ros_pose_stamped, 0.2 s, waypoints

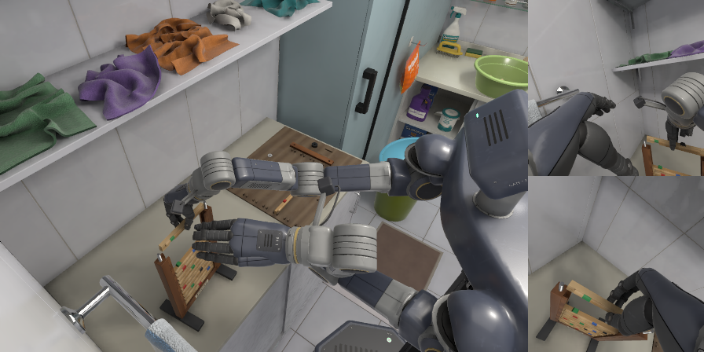R 680 -9 1146, 1 11 -99, 94 -34 -3, 10, tips 15 33 125, 24 57 126, 6 58 125, -10 43 56, -22 42 51. L 511 125 1321, 62 -34 -71, -78 -34 -52, 96, tips 15 12 123, 21 -106 124, 4 -106 125, -13 -107 122, -28 -104 102. Base. Camera 379 486 1852, 13 -70 -70, -98 -18 0
right_pose: {position: {x: 0.6802, y: -0.0090, z: 1.1459}, orientation: {x: -0.818, y: -0.573, z: -0.036, w: 0.044}}
right_gripper: {position: 0.0099}
right_thumb: {thumb_x: 0.0147, thumb_y: 0.0326, thumb_z: 0.1249}
right_index: {index_x: 0.0240, index_y: 0.0569, index_z: 0.1262}
right_middle: {middle_x: 0.0058, middle_y: 0.0580, middle_z: 0.1252}
right_ring: {ring_x: -0.0104, ring_y: 0.0431, ring_z: 0.0561}
right_little: {little_x: -0.0220, little_y: 0.0417, little_z: 0.0510}
left_pose: {position: {x: 0.5111, y: 0.1249, z: 1.3208}, orientation: {x: -0.729, y: 0.570, z: -0.374, w: 0.062}}
left_gripper: {position: 0.0960}
left_thumb: {thumb_x: 0.0151, thumb_y: 0.0120, thumb_z: 0.1231}
left_index: {index_x: 0.0211, index_y: -0.1057, index_z: 0.1242}
left_middle: {middle_x: 0.0040, middle_y: -0.1062, middle_z: 0.1253}
left_ring: {ring_x: -0.0125, ring_y: -0.1069, ring_z: 0.1215}
left_little: {little_x: -0.0281, little_y: -0.1044, little_z: 0.1022}
base: {forward: 0.0000, left: 0.0000, turn_left: 0.000}

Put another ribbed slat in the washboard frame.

right_pose: {position: {x: 0.6808, y: -0.0088, z: 1.1341}, orientation: {x: -0.818, y: -0.573, z: -0.036, w: 0.044}}
right_gripper: {position: 0.0000}
right_thumb: {thumb_x: 0.0173, thumb_y: 0.0457, thumb_z: 0.1214}
right_index: {index_x: 0.0223, index_y: 0.0485, index_z: 0.1233}
right_middle: {middle_x: 0.0056, middle_y: 0.0521, middle_z: 0.1224}
right_ring: {ring_x: -0.0107, ring_y: 0.0427, ring_z: 0.0556}
right_little: {little_x: -0.0214, little_y: 0.0413, little_z: 0.0518}
left_pose: {position: {x: 0.5111, y: 0.1248, z: 1.3208}, orientation: {x: -0.729, y: 0.569, z: -0.374, w: 0.062}}
base: {forward: 0.0000, left: -0.0001, turn_left: 0.000}
